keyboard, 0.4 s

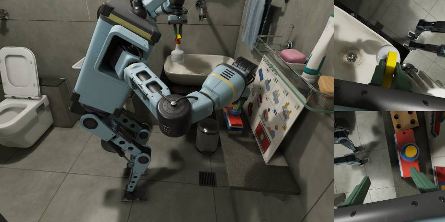R 257 468 714, -3 95 32, 100 5 -5, 88. L 73 328 1308, 6 96 -26, -96 -1 -27, 21. Base. Camera 603, 0 57 82, 100 -1 0

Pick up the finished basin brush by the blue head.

R> d14 f6 s22 k4 e2 l2 L> x21
